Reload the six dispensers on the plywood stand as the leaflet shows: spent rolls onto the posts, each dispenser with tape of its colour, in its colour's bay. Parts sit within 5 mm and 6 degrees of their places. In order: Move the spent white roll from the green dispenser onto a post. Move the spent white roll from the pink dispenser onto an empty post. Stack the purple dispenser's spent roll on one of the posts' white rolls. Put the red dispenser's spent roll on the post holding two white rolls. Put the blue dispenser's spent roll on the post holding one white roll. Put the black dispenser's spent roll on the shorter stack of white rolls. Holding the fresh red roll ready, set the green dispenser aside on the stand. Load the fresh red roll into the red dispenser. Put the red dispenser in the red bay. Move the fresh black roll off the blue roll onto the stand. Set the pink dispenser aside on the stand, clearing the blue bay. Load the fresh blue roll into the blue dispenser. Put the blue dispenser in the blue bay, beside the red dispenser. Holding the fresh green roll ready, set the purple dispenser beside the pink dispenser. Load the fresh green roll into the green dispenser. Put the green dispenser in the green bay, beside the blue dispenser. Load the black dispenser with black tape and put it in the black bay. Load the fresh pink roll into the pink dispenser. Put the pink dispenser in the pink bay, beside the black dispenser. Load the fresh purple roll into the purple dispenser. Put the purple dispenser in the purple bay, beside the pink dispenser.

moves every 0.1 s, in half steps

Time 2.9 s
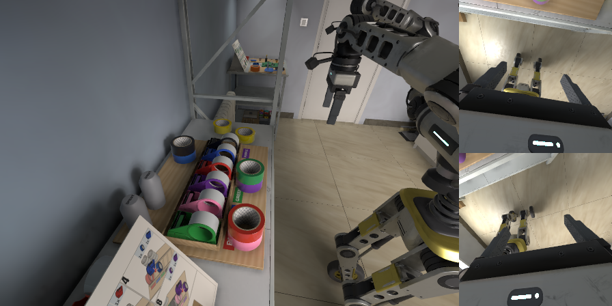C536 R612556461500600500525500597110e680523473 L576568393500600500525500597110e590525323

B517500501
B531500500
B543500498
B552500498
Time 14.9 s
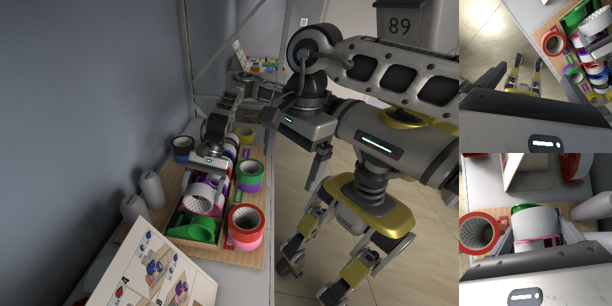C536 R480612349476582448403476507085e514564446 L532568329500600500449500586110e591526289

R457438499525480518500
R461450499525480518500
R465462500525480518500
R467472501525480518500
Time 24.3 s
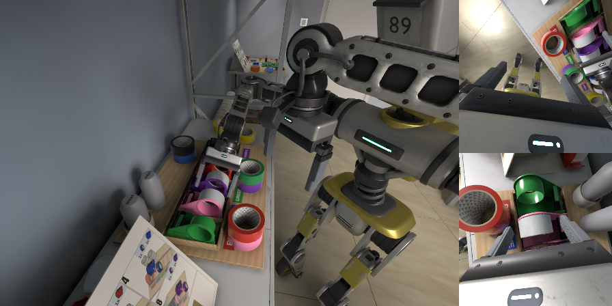C536 R489621363470577444405474515095e524573463 L532568329500600500449500586110e591526289

R489546495e492504492
R491544496
R492538498
R498532500
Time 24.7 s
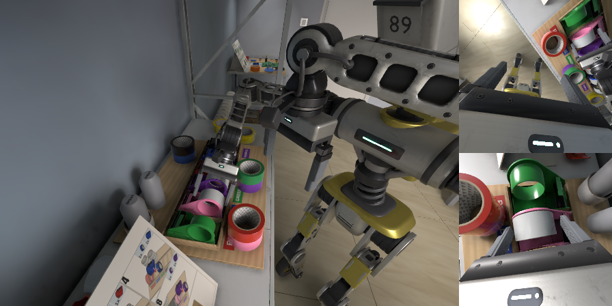C536 R487631362470577444405474515095e522574461 L532568329500600500449500586110e590525289

R498524500
R500514500
hold
hold
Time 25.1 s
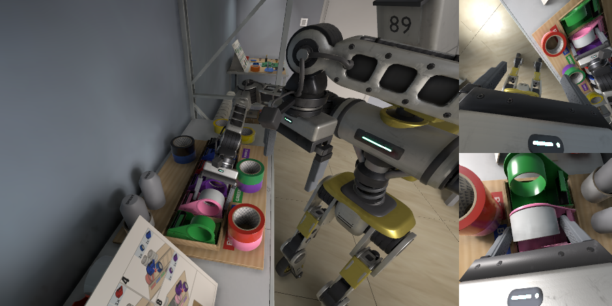C536 R487635362470577444405474515095e522575460 L532568329500600500449500586110e590525289

R500498500500502500475
hold
R500500500
hold
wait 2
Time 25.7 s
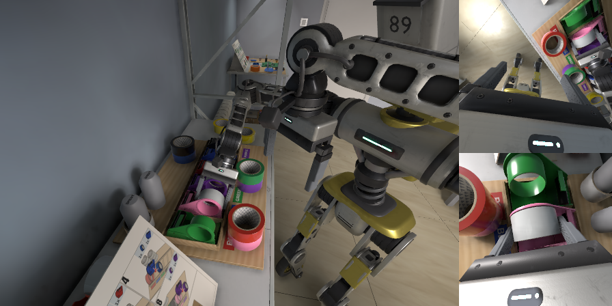C536 R487634362470577444405474516085e522575460 L532568329500600500449500586110e590525289

R503500515
R504500530
R504500536
R505500534
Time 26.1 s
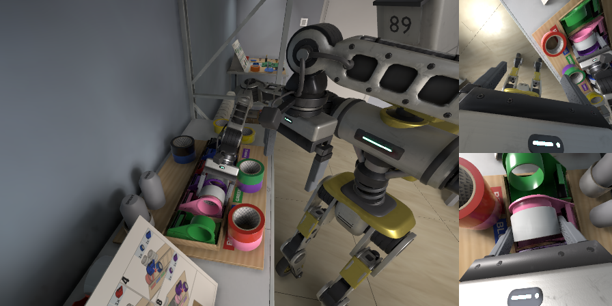C536 R487634367470577444405474516085e525575465 L532568329500600500449500586110e590525289

R503496523500500500500
R502490511
R501478504
R500464502
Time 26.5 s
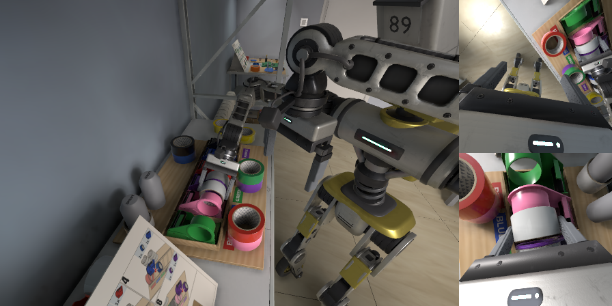C536 R488632370470577444405474516085e528575468 L532568329500600500449500586110e590525289

R498442502502498500500
R493426505503496503500
R476424505513492507500
R460430503522486511500
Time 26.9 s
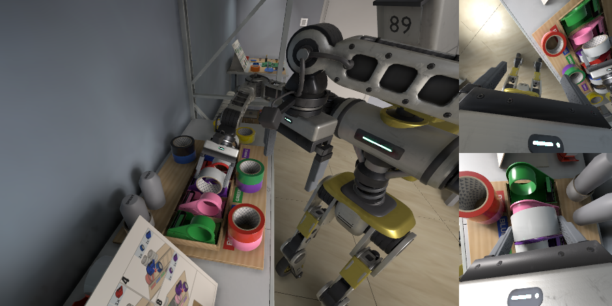C536 R486617371469579447405471511085e528572468 L532568329500600500449500586110e590525289

R455438500526482514500
R454448502527480516500e473470463
R456460502527482516500
R460470503528482514500
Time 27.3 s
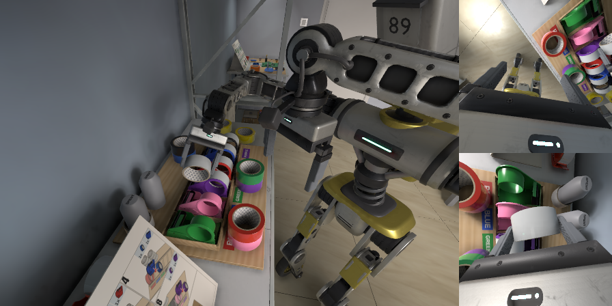C536 R476606372467585459409460490085e522566460 L532568329500600500449500586110e591526289

R465480502528482514500
R467486503527482516500
R469490503529482517500
R470492504529480517500
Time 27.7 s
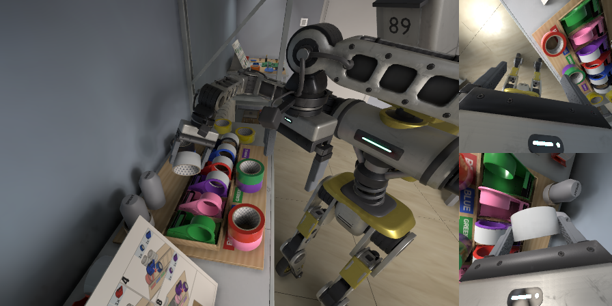C536 R468602372462589473417455468085e518562453 L532568329500600500449500586110e591526289

R470494504527480516500
R472496504528482514500
R472498504528482514500
R473498502527482516500
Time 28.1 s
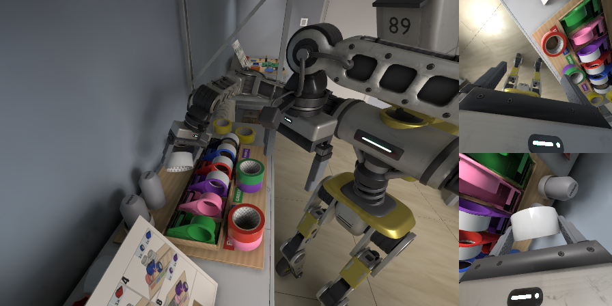C536 R462601373455588486428455446085e515560447 L532568329500600500449500586110e591526289

R471500502527482516500
R470502504528482514500
R470502504528480514500e495486478
R469502501527480516500
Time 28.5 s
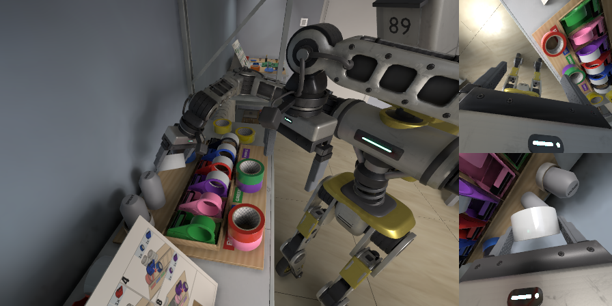C536 R456601374448585496441460430085e513558442 L532568329500600500449500586110e591526289

R469504501527482516500
R469506501528482514500
R467506503528482514500
R465506500527480516500
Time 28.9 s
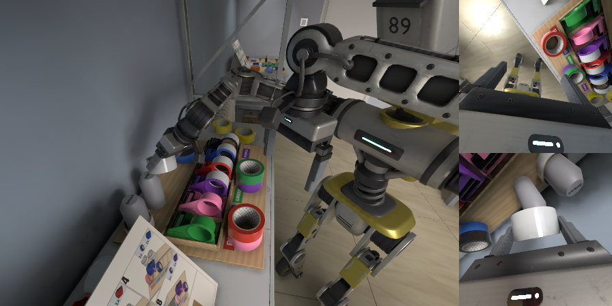C536 R448603374437577506458473413085e512558437 L532568329500600500449500586110e591526289

R465508500527480516500
R465510500528482514500
R463512500528482514500
R463510500525482516500
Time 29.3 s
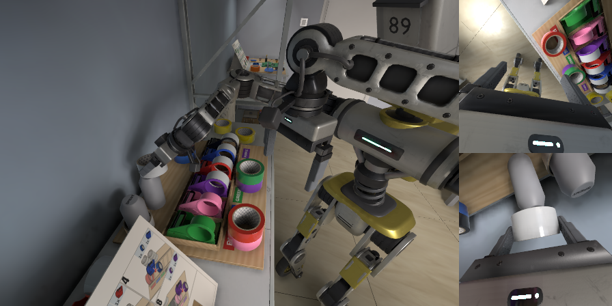C536 R441604374428569511472487405085e511559432 L532568329500600500449500586110e591526289

R469508499522484513500
R478508499516488510500
R488504499509494506500
hold
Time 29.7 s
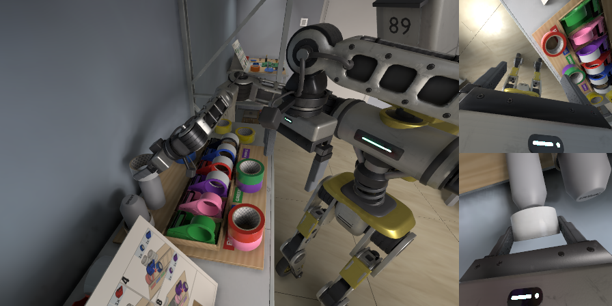C536 R435606374421560513483500401085e510560430 L532568329500600500449500586110e591526289

R500500500
hold
R500502500
R500516500
R500530500
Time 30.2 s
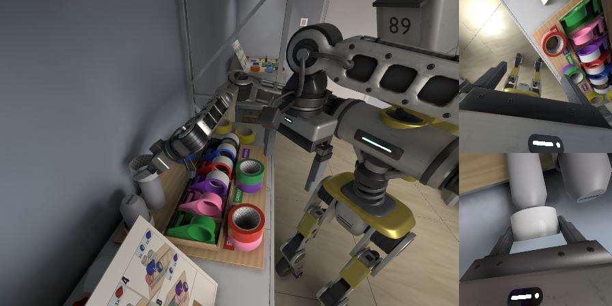C536 R435608374421560513483499401085e510560430 L532568329500600500449500586110e591526289

R500540500500498498500
R500546500e497514495
R498556502500500500500e495516487
R500564500
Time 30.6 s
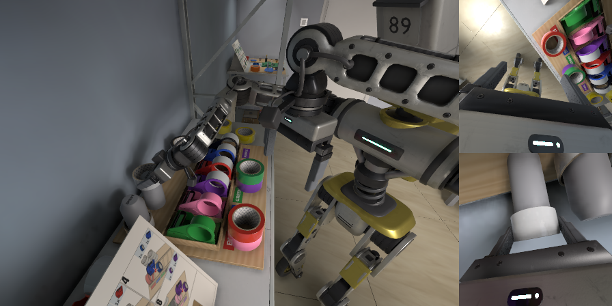C536 R434618374421560513484500401085e509564429 L532568329500600500449500586110e591525289

R500570498
R500574500
R500574500
R502568500
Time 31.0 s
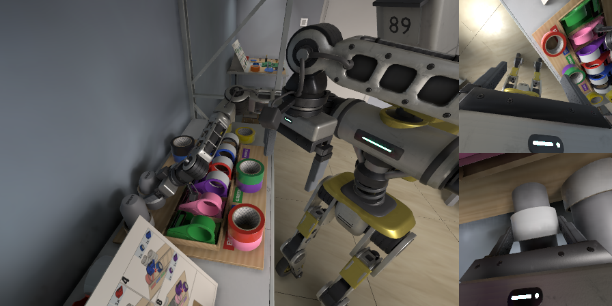C536 R434635374421560513484500401085e508572425 L532568329500600500449500586110e591525289

R502552500
R500534500
R500518500
hold
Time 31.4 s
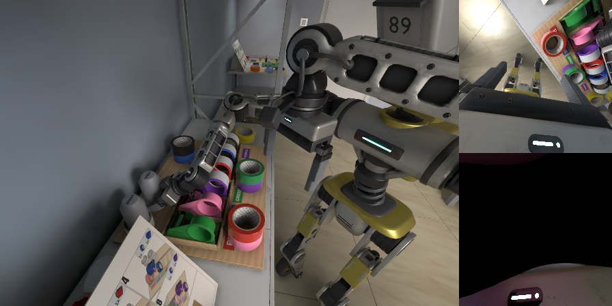C536 R434643374421560513484500401085e508576423 L532568329500600500449500586110e591525289

hold
R500500500500500500510
R500500500500500500507
hold
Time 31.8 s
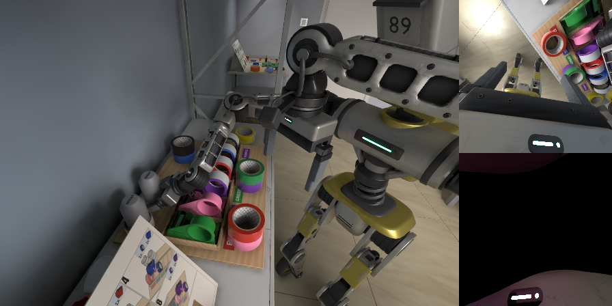C536 R434643374421560513484500401092e508576423 L532568329500600500449500586110e590525289

hold
R502496500
R506482499
R511464498
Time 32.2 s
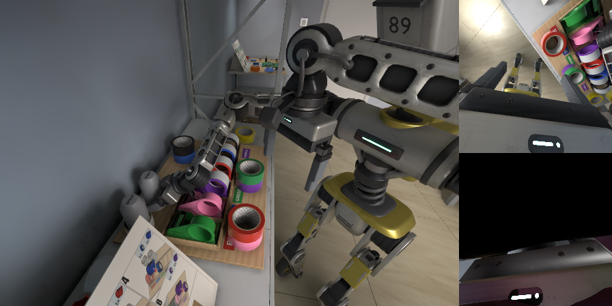C536 R435640374421560513484500401092e508575424 L532568329500600500449500586110e590526289

R528444496e502464517 Le500500500
R544432496498502498500
R557434503491508494500
R563444510484516488500
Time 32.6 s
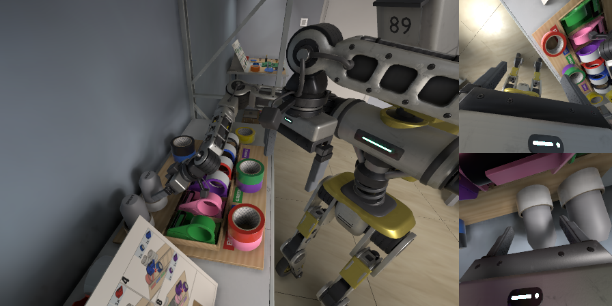C536 R446627374424563513480495402092e509567430 L532568329500600500449500586110e590526289

R562454516479520485500
R559460519475520484500
R557464519475522484500
R553468518477522483500
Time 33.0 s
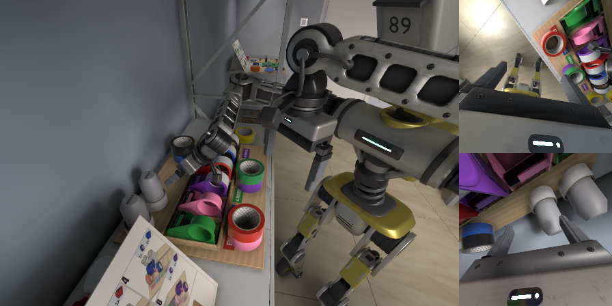C536 R457618378432573511466483408092e512564440 L532568329500600500449500586110e590526289

R548474515475522482500
R544480514475522482500e513492532
R540486513475522482500e513490525
R537490510475522482500
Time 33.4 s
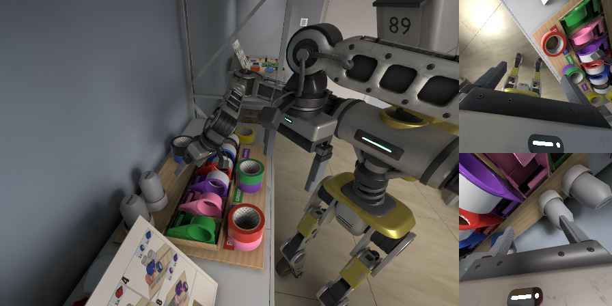C536 R468613381445584506446471421092e515562447 L532568329500600500449500586110e590526289

R533492507477520485500
R533494507477520485500
R531496507475522482500
R527498506475522482503
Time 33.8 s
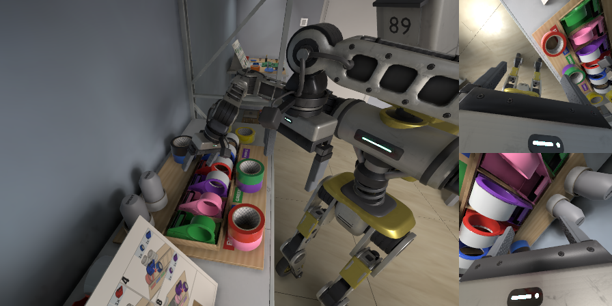C536 R476612382457590498431465437093e518563453 L532568329500600500449500586110e591526289

R525500506477520485500
R525502506475520484500
R526502504475520484500
R524502503475520484500
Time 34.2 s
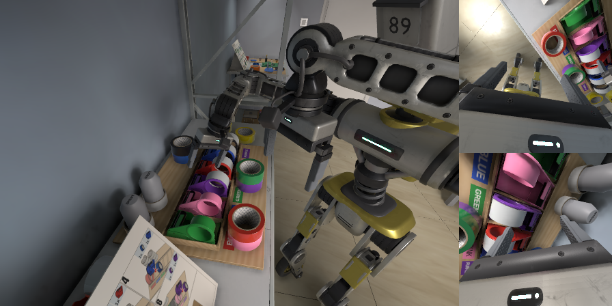C536 R481612383466593486418464456095e521565459 L532568329500600500449500586110e591526289

R522504503475520482500
R521504505477520483500
R521506505477522485500
R522508503475522484500
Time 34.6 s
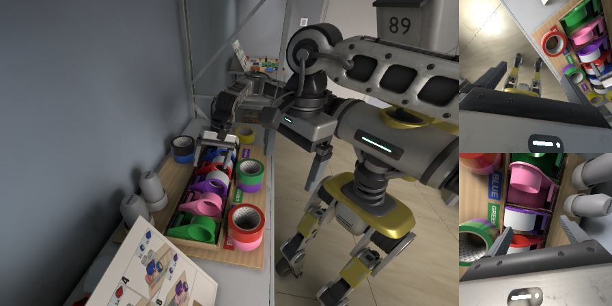C536 R486614384475593473408468477095e526568465 L532568329500600500449500586110e591526289

R520508502475520484500
R518508502475520484500
R518510502475520482500
R518512502477520483500
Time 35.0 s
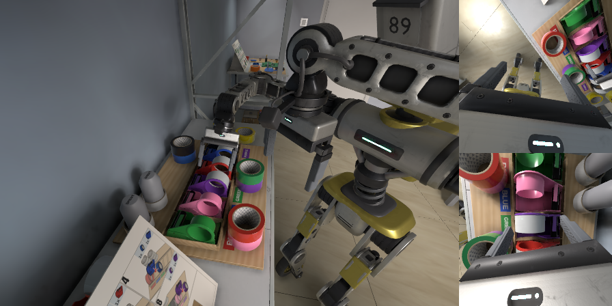C536 R490616385481589459402478498095e532570471 L532568329500600500449500586110e591526289

R516514502477520485500
R514514501476520486500
R512512503480516487500
R508510502486512491500
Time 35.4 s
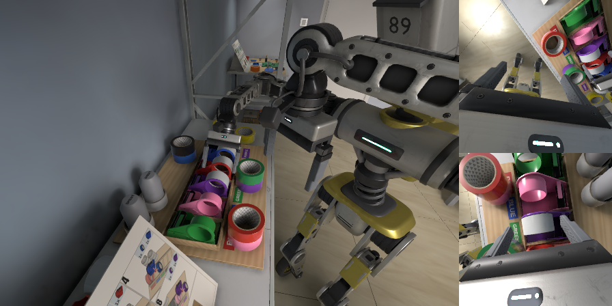C536 R493618385483584448402489514095e537572476 L532568329500600500449500586110e591526289

R504506501493506494500
R502502500497502497500
hold
hold
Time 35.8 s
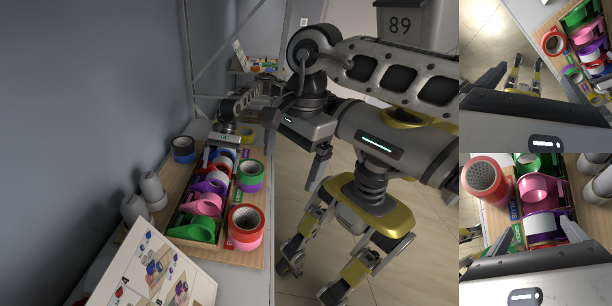C536 R494619385484582446402491516095e539573477 L532568329500600500449500586110e591526289

R496514499
R493528496
R489538495
R489544495
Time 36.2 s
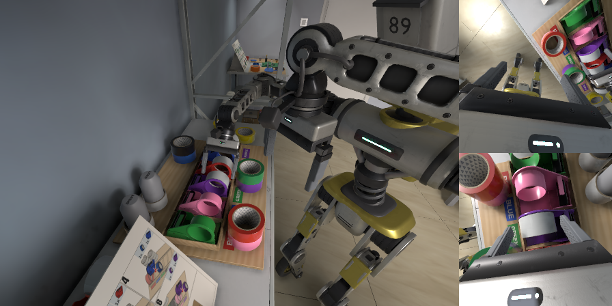C536 R492625384484583446402491516095e537573476 L532568329500600500449500586110e591526289

R490544498
R492540498
R496532499
R498524500
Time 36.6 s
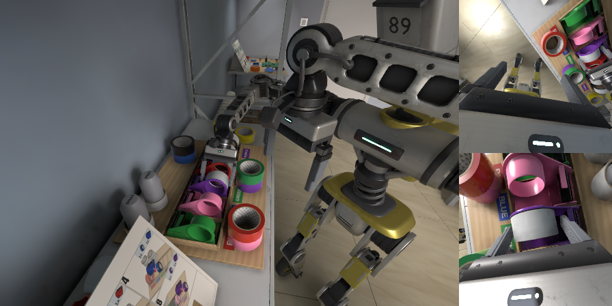C536 R490634384484583446402492516095e535574475 L532568329500600500449500586110e591526289

hold
R500502500
hold
R500500500500500500475
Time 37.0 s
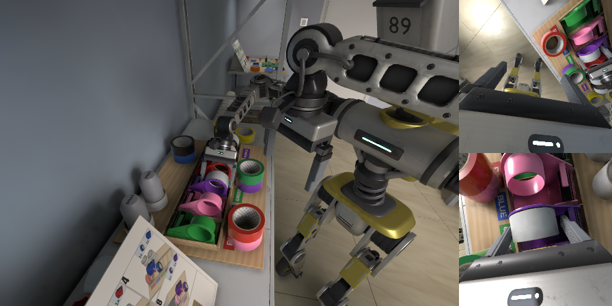C536 R490635384484583446402491516093e535574475 L532568329500600500449500586110e591526289

hold
hold
R500500500
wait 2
R503500515
R504500530
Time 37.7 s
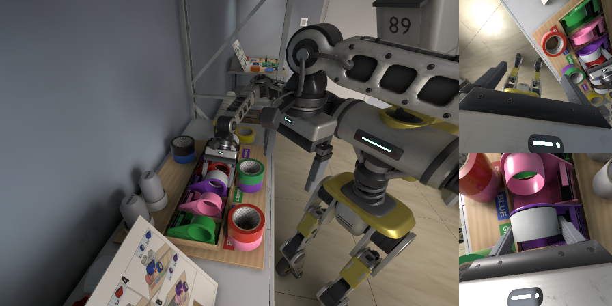C536 R490635385484582446402491516085e536574475 L532568329500600500449500586110e591526289

R504500536
R505500534
R503498523
R502492511
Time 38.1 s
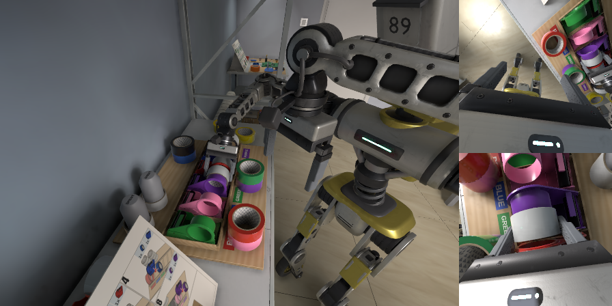C536 R491634392484582446402491516085e541574479 L532568329500600500449500586110e590526289

R501480504
R500466502
R500446502502498500500
R498430502503496503500
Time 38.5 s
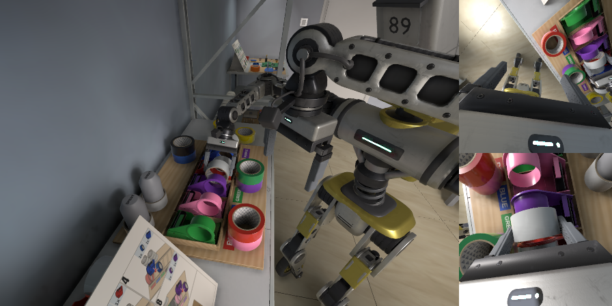C536 R491627393484583446402491515085e543574480 L532568329500600500449500586110e590526289

R490426500510492508500
R482432498520486513500
R478440497524482514500
R476446497525480516500
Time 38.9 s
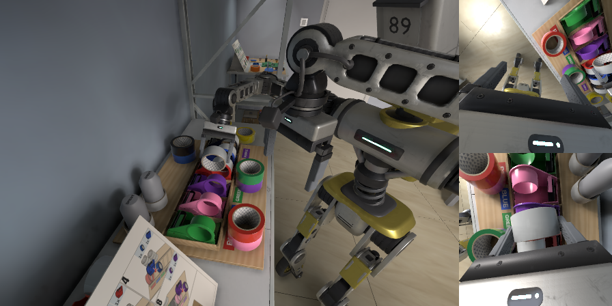C536 R489613393482587454402483506085e538572477 L532568329500600500449500586110e591526289

R473452492525478518500e460478466 Le500500500
R472456490525480518500
R467460484525480518500
R464470480525480516500
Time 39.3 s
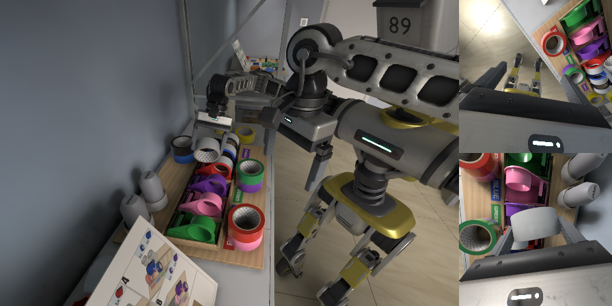C536 R483603391477592468405471486085e529567469 L532568329500600500449500586110e591526289

R457476474525480516500
R454482469525480518500
R451488464525480518500
R449492462525480518500
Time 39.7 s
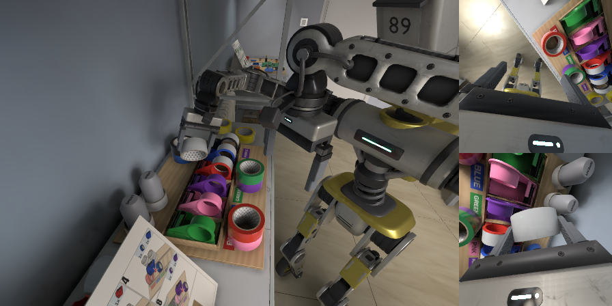C536 R472597384468593483414464463085e520562456 L532568329500600500449500586110e591526289

R445496461525480518500
R444498459525482518500e472478432
R444498457525480518500e477478431
R445498455523480517500
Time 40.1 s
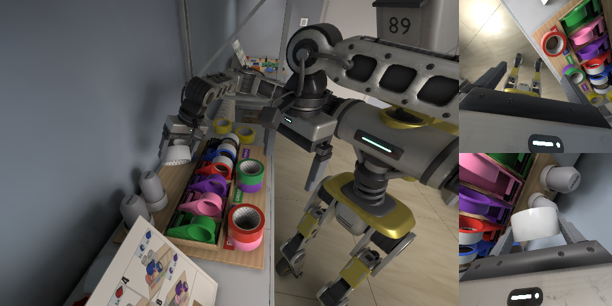C536 R459597375458591496426463443085e513558441 L532568329500600500449500586110e591526289

R444500457523480517500
R446502459525480518500
R452504460525480518500
R455506461525480518500
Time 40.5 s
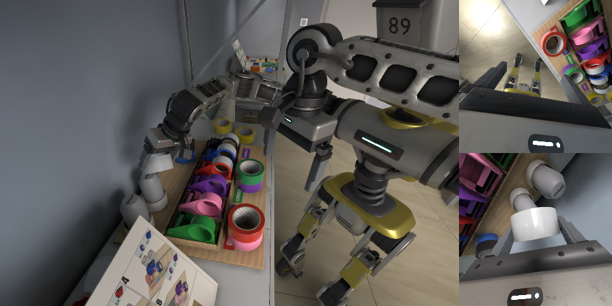C536 R449597366448586504439467428085e510557426 L532568329500600500449500586110e591526289

R460510466525480518500
R464512467523480517500
R466514470523480517500
R468516470525478518500e501502461
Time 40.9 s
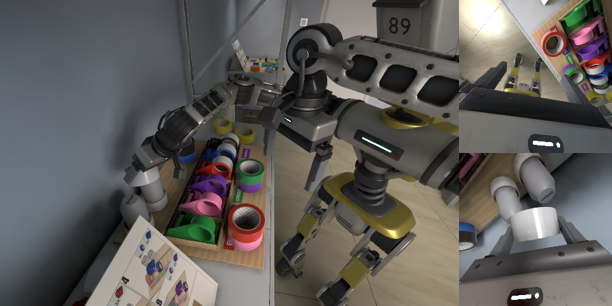C536 R439599358435575511457476413085e509558415 L532568329500600500449500586110e591526289

R472518471525478516500
R476516472525480516500
R477520474525480518500
R479520475523480517500
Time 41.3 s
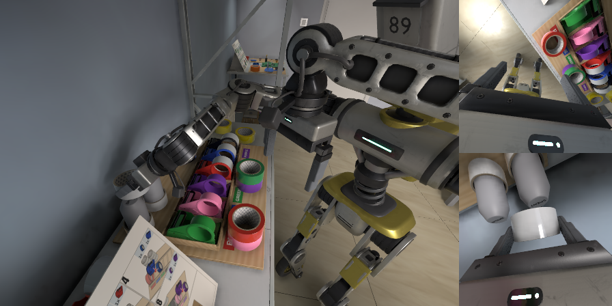C536 R433604352424564514474490404085e509560407 L532568329500600500449500586110e590526289

R482518480520484513500
R487514483514488509500
R495508493509494506500
hold
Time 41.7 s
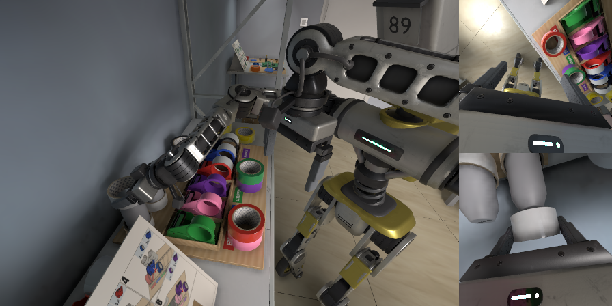C536 R430607348418556514484500401085e510562403 L532568329500600500449500586110e591526289

R500498500
hold
R500502500
R500516500
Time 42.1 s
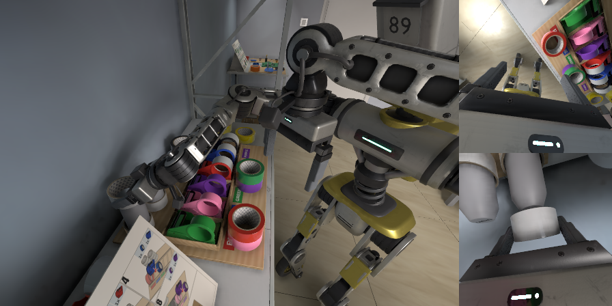C536 R430607348418556514484500401085e510563402 L532568329500600500449500586110e591526289

R498530502
R498538502
R498544500498498500500
R500550500
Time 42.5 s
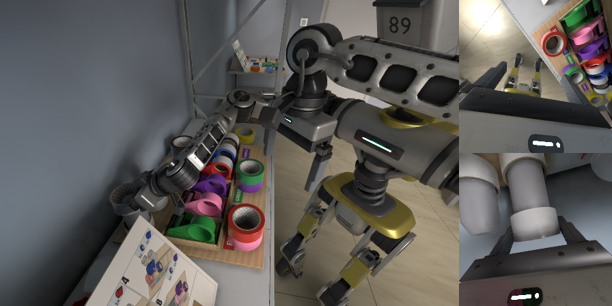C536 R430615348418556513484500401085e509567402 L532568329500600500449500586110e591526289

R500556502500500500500
R500562500
R500562498e504526484
R500550498
